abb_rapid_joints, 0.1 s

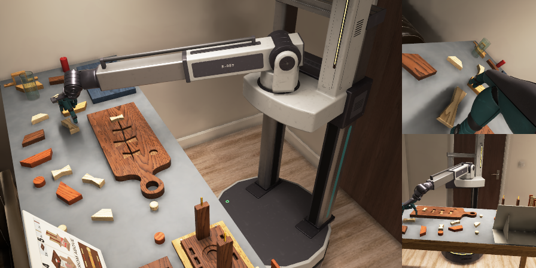R joints 38 83 300 -32 -63 62, 675 -587 69, 0 0 -100, -1 -100 0, 93, tips 15 -10 122, 24 103 119, 7 105 123, -9 31 79, -18 32 70. Torso joints 699. Base. Camera 1115 834 1018, -50 -61 -61, -77 64 -2
MoveAbsJ [37.9,83.4,300.0,-32.4,-63.0,62.3], vmax, fine, tool0;
g_MoveTo 93.1;
Set_thumb [14.8,-9.7,122.1];
Set_index [24.0,103.4,119.2];
Set_middle [6.6,104.9,122.9];
Set_ring [-8.6,31.2,78.5];
Set_little [-18.1,32.4,70.2];
Set_torso [699.0];
Set_base [0.0,0.0,0.0];

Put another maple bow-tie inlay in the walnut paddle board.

MoveAbsJ [37.7,82.6,304.7,-32.7,-62.5,63.2], vmax, fine, tool0;
Set_thumb [14.7,-9.8,122.4];
Set_index [24.0,103.6,119.2];
Set_middle [6.6,105.1,122.9];
Set_ring [-8.7,31.3,77.4];
Set_little [-17.7,32.9,70.0];
Set_base [0.0,-0.2,0.0];
